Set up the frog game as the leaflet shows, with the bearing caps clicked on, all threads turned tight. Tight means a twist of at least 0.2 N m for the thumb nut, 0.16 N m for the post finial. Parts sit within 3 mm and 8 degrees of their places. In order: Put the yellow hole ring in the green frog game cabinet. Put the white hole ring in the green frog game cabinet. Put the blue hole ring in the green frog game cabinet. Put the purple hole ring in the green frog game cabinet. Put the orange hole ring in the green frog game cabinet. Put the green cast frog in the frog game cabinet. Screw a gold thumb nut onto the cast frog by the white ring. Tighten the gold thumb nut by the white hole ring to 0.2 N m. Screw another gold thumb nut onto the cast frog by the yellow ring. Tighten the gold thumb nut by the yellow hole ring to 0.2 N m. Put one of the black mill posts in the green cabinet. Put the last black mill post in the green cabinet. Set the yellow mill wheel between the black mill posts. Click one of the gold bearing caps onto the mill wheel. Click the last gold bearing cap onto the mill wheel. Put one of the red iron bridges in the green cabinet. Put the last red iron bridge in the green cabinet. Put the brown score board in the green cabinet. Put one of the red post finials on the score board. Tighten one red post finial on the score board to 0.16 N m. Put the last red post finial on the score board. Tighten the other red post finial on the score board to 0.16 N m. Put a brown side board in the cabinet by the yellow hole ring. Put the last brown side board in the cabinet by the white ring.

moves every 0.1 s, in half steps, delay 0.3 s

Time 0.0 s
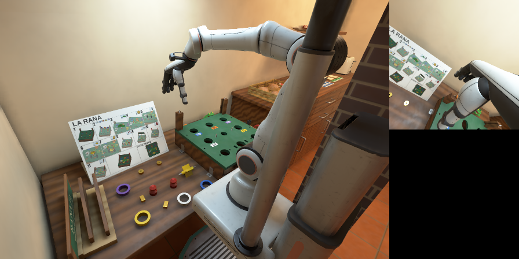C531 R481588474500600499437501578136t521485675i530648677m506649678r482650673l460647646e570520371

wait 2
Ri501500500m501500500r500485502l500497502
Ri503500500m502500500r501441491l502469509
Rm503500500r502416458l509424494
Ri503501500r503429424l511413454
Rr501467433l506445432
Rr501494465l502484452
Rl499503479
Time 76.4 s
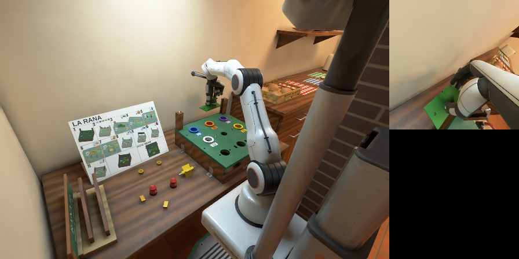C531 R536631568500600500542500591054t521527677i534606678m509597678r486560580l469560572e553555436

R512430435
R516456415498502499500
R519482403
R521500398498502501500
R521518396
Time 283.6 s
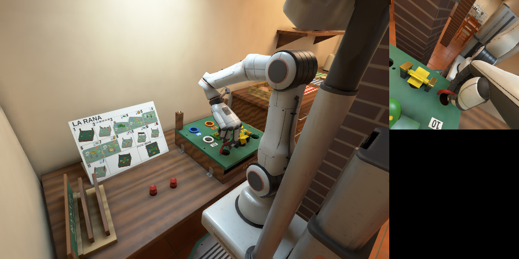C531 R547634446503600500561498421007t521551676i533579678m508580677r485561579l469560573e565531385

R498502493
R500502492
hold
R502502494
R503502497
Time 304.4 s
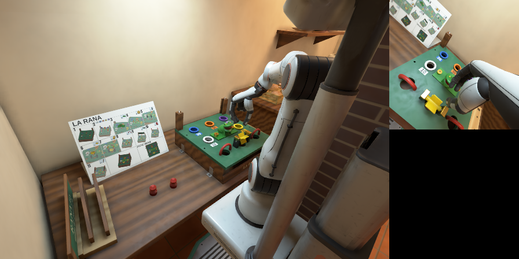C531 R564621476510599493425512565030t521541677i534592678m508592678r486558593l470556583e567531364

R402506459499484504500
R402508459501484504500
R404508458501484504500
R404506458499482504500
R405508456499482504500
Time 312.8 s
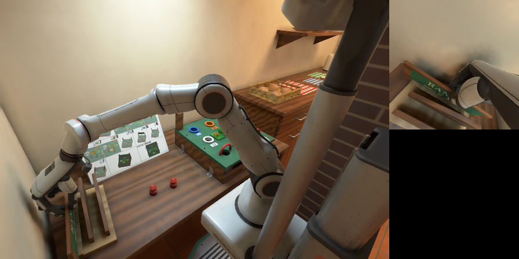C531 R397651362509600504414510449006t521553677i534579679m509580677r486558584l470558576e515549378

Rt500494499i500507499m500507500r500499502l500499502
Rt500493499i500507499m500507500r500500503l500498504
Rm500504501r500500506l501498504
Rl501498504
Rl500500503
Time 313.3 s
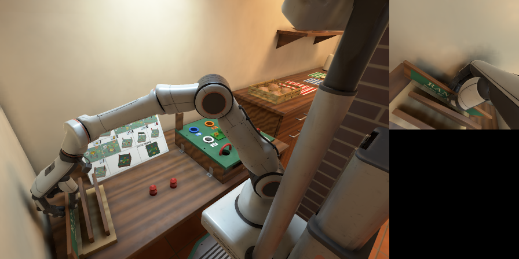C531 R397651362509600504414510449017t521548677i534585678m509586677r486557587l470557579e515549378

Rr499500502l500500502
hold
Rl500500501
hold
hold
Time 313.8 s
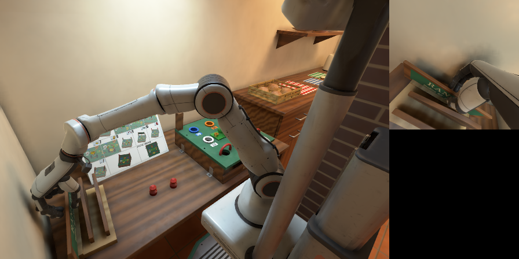C531 R397651362509600504414510449024t521544676i534589678m509589678r486557593l470555584e515549378

R502494499
R502490499
R502478501
R502466501
R502458501
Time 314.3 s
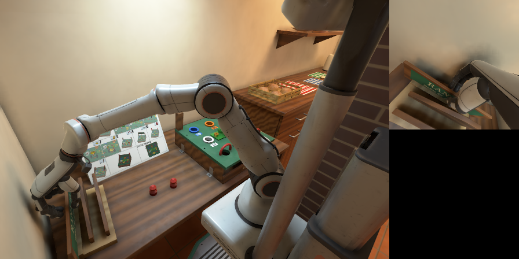C531 R397651362509600504414510449024t521544676i534589678m509589678r486557593l469555585e515549378

R502458499
R502470499
R502486501
R502494501
hold
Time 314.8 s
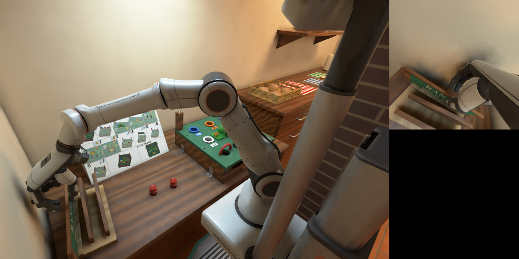C531 R397642362508600504414509449024t521544676i534589678m509589678r486557593l469555585e517548378

hold
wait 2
R504498501498500501500
R504498501496500505500
R506498500495500509500
R506498500495500511500
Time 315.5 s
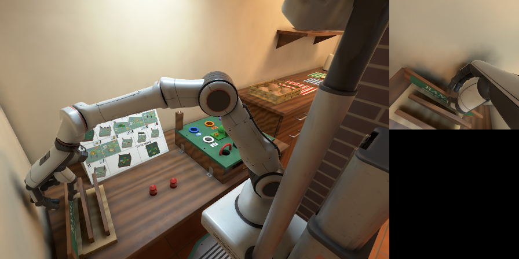C531 R397641362509600505414510449024t521544676i534589678m509589678r486557593l469555585e517547378

R506498502495502509500
R504498501498502506500
R502498499499500504500
R502498499
hold
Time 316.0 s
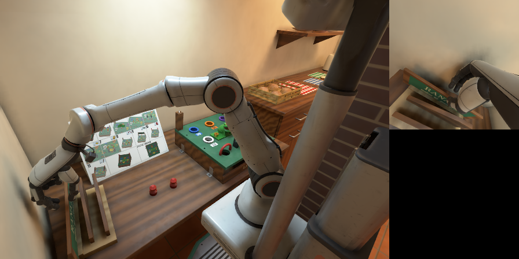C531 R397641362501600500414501450024t521544676i534589678m509589678r486557593l469555585e521545379

hold
R504500499
R504506499
R502518501
R502528501
R502530501
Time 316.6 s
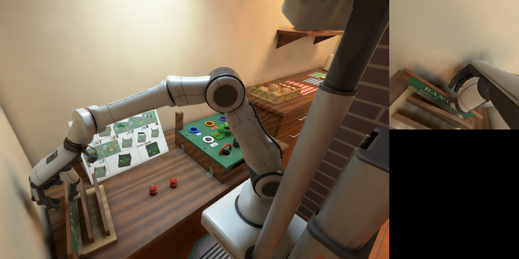C531 R397641362500600500414500449024t521544676i534589678m509589678r486557593l469555585e522544379

R502528499
R502524501
R502518501
R502508501
hold
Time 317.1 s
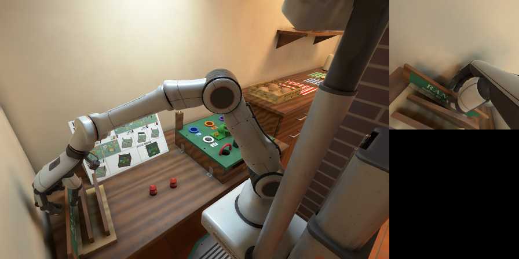C531 R397648362500600500414500449024t521544676i534589678m509589678r486557593l469555585e519546379

R502498499
hold
R502498501
hold
Rt500502500i500498500m500496499
Rt500504500i500496500m500494499
hold
Rt500504500i500496500m500495500
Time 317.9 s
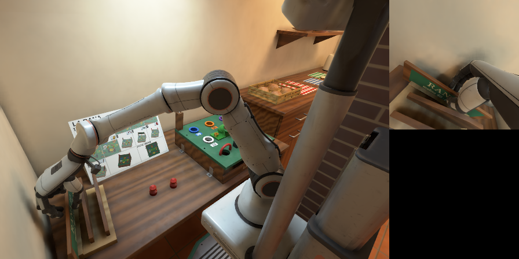C531 R397651362500600500414500449024t521544676i534589678m509589678r486557593l469555585e518547379

Rt500503500i500496500m500496500
Rt500503500i500496500m500496500
Rt500503500i500495500m500495500
Rt500504500i500495500m499500500
Rt500499500i499495500
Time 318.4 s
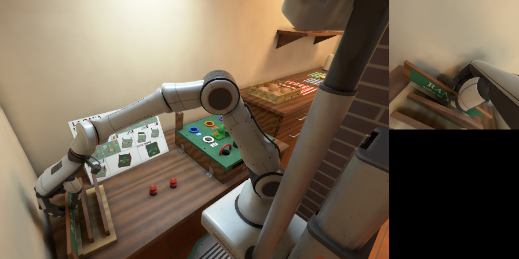C531 R397651362500600500414500449012t521549676i534584678m509581678r486557593l469555585e518547379

Ri499497500
Rt501508498i499497499m500495499r500500499l501500499
Rt502517495i499495497m500492497r500500496l501501496
Rt502522493i498492496m500490496
Rr500500496l501501496
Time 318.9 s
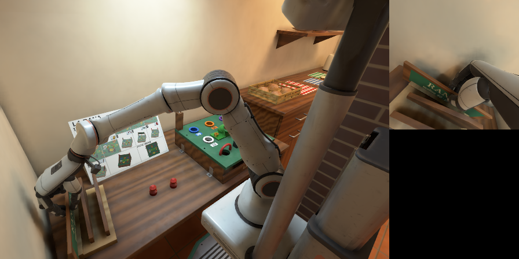C531 R397651362500600500414500449009t521549677i534578678m508580678r486557593l469555585e518546379

Rt502519494i498491497m499490496r500500496l501501497
Rr500501496l501501497
Rr500501496l500501497
Rm499490495r500501496l500501497
R504496501
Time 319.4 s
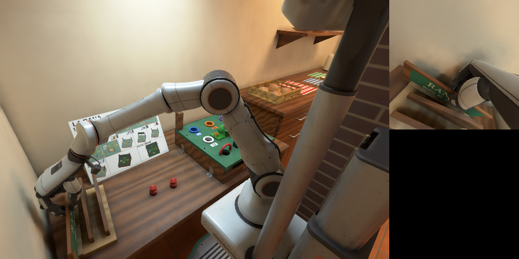C531 R397651362500600500414500449005t521552676i533578678m509578678r486557588l470557579e518547379

R504494501r500501496l500501497
R502486501
R502476499r500501497l500501497
R502466499r499502498
R502460501
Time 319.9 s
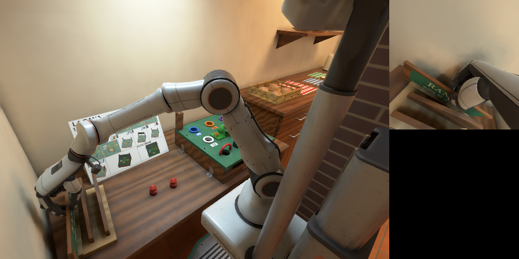C531 R398651362500600500414500449005t521552676i534578678m509578678r486558583l469558575e519546379

R503448503
R508434507500502500500
R512416514500504500500
R517408520500506500500
R524408530500508500500
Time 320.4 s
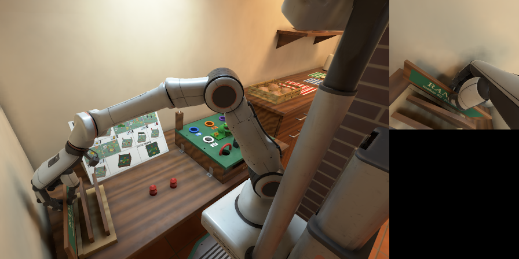C531 R398643362500600500414500449005t521552676i534578678m509578678r485560580l469559572e521545379

R531416541501510498500
R542434555501512498500
R552452568501516498500
R560466579501518498500
R563470582501520498500
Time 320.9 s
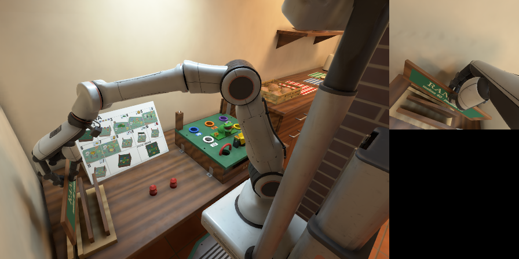C531 R403620369500600500411499455005t521552676i534578678m509578678r485560580l469559572e532539380

R566472585501520498500
R564472584501520498500
R564472584502522499500
R564472584502522499500
R566472585501520498500
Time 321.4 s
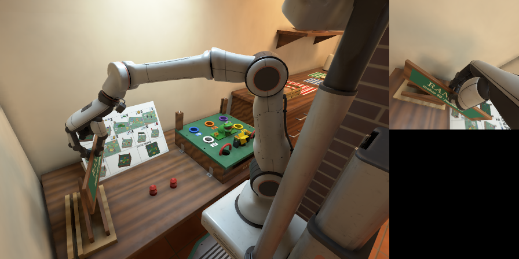C531 R418610390499600499404499471005t521552676i534578678m508578678r485560580l469559572e549533381

R564472584501520496500
R562472584503520497500
R564472586503520497500t501518494m500489495r500501499
R565472587501520498500
R566472585501520498500
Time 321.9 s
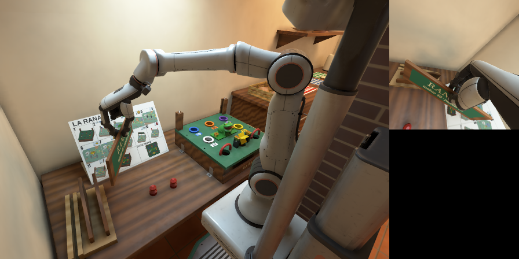C531 R437602415499600499400499493005t521552676i534578678m508578678r485560580l469559572e565531379

R564474584502520499500
R564474584503522497500
R564474586501522496500
R564472586501520498500
R564476586501520498500
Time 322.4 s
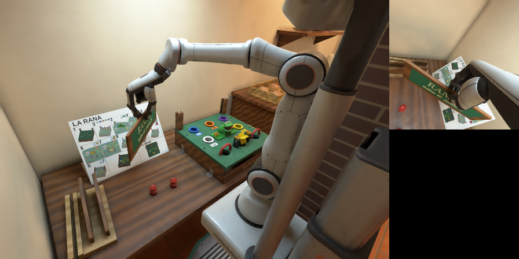C531 R453596435499600499401499511005t521552676i534578678m510578678r486561579l469559572e570530376

R564482584501520498500
R564490586502522499500
R564494586503522497500
R565498587501522496500
R565498589501522498500
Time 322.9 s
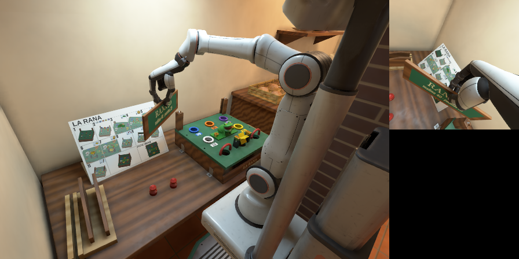C531 R472589461499600498405500532005t521552676i534578678m510578678r486561579l469559572e570531376

R567498589502520499500
R565498587502520499500
R565500587502522499500
R565500589502522499500i498492497m498489494
R564498586501522498500
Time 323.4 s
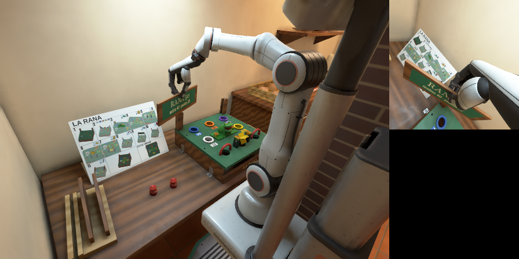C531 R490589484499600499414500550005t521552676i534578678m510578678r486561579l469559572e567531382

R564498586501522498500
R565500587502522499500
R564500584502520499500
R560504577502518499500
R552510568502518499500
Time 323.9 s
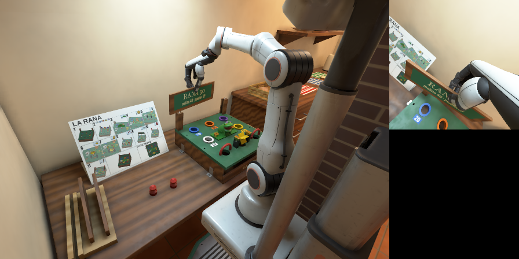C531 R505589506499600498425501566005t521552676i533578678m508577677r486561579l469559572e565532391

R536518547502512499500
R519522527502506499500
R507518511
R502510501502502499500
hold
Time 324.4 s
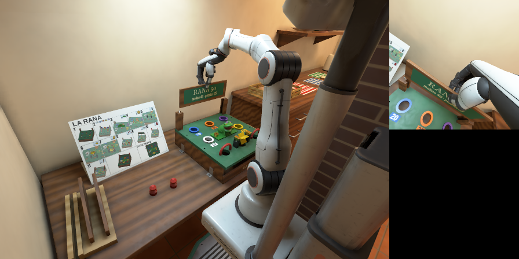C531 R520592525499600498436501577005t521552676i533578678m508577677r486561579l469559572e564535403

hold
hold
hold
hold
hold
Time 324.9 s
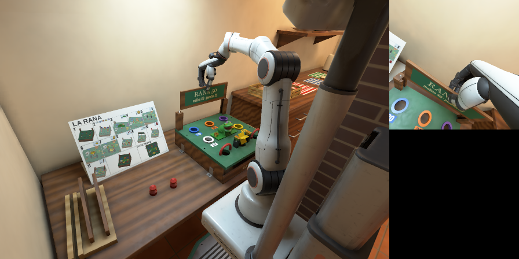C531 R521595527500600499438501578005t521552676i533578678m508577677r486561579l469559572e564535403

R499498496
hold
hold
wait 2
Rt500518494i499492497
hold
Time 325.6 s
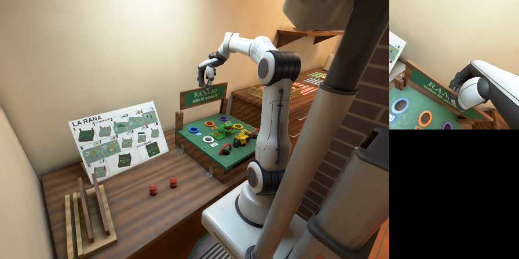C531 R521595527500600499438501578005t521552676i533578678m508577677r486561579l469559572e564535403

hold
hold
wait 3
R501496498500498500500
R501496498499496498500
R502496499497496497500
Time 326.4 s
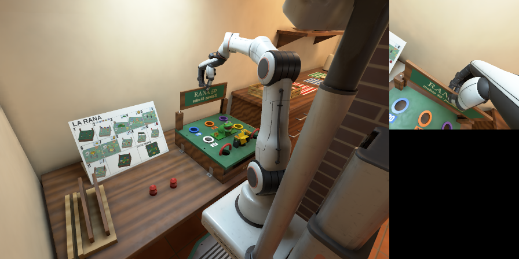C531 R521595527500600499438501578005t521552676i534578678m508577677r486561579l469559572e564535403

R501498498497496497500
hold
R501496498
hold
hold
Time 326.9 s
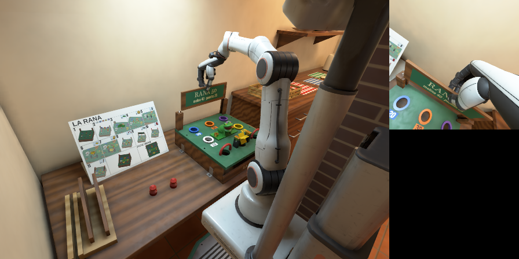C531 R521595527502600497435504576005t521552676i534578678m508577677r486561579l469559572e564535405

hold
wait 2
R501498498498500499500
hold
R501504498
R502506499
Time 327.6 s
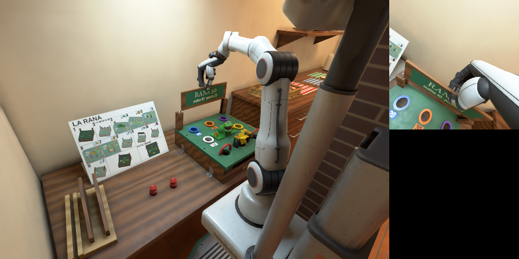C531 R521595527502600497435504576005t521552676i534578678m508577677r486561579l469559572e564535405

R502510499
R501510498
R501510498
R501512498
R501514498
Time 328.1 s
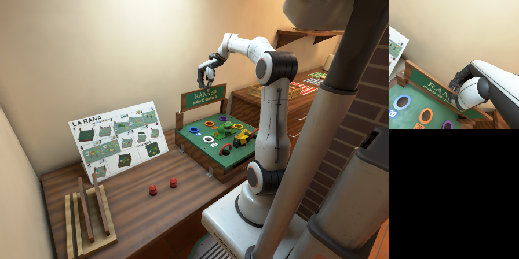C531 R521598527502600496435504576004t521552676i534578678m508577677r486561579l469559572e564536406

hold
R501514498
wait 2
R501512498
R501508498
R501502496
R501496496
R501488498
R501484498
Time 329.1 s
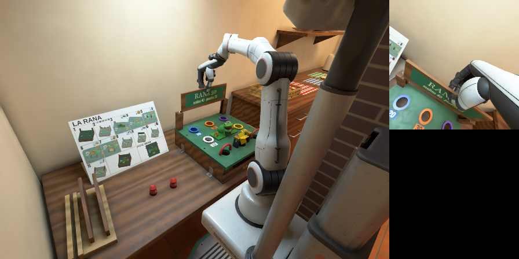C531 R521598527502600497435504576004t521552676i534578678m508577677r486561579l469559572e564536406

R501484498
R501488498
hold
hold
hold
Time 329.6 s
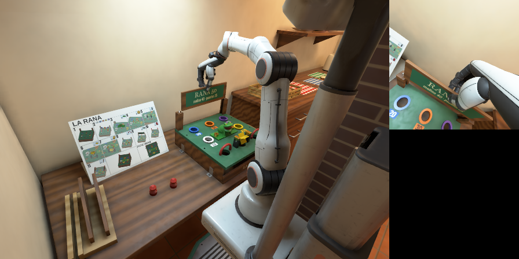C531 R521595527503600496435504576005t521552676i534578678m508577677r486561579l469559572e564536406

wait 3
R503498497
R503500497
R502504499
R501506498
R501510498
R501510496
R501510496
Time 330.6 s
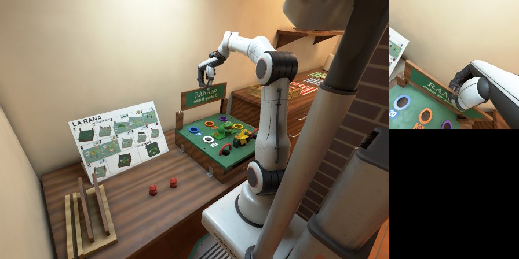C531 R521596527503600496435504576005t521552676i534578678m508577677r486561579l469559572e564536406

R501512498
R501514498
R501514498500500500500
hold
hold
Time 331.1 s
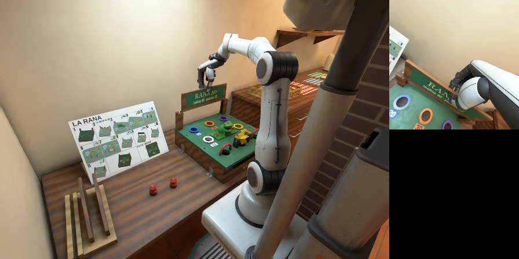C531 R521598527502600497435504576004t521552676i534578678m508577677r486561579l469559572e564535405

R501512498
R501508496
R501502496
R501496498
R501488498
R501482498
R501482498
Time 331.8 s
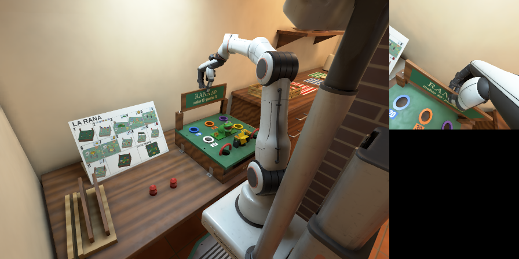C531 R521598527502600497435504576004t521552676i534578678m508577677r486561579l469559572e564535405

R501490498
hold
hold
hold
hold
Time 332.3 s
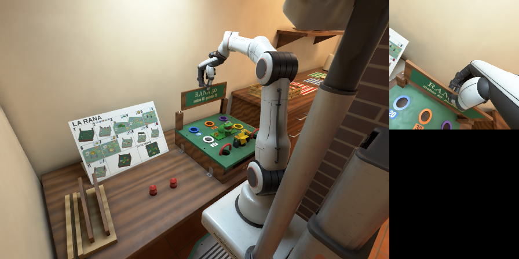C531 R521595527502600497435504576005t521552676i534578678m508577677r486561579l469559572e564536405

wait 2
R501496496501500502500
R501496496503500505500
R501496496505500506500
R499498496505500504500
hold
R501498498502500501500
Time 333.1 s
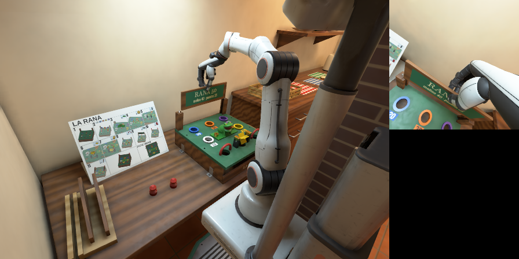C531 R521595527500600499435501576005t521552676i534578678m508577677r486561579l469559572e565535404

hold
hold
hold
hold
hold
hold
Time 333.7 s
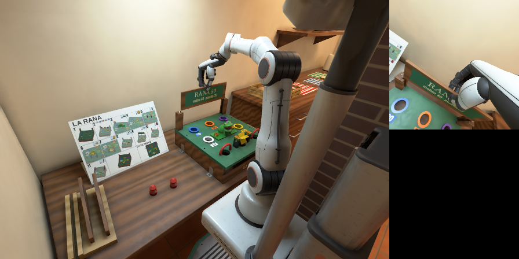C531 R521595527499600500435499576005t521552676i534578678m508577677r486561579l469559572e565535403

R499498498
R498500499
R498504499
R501506498
R501508498
R501510498
R501510498
R501508496
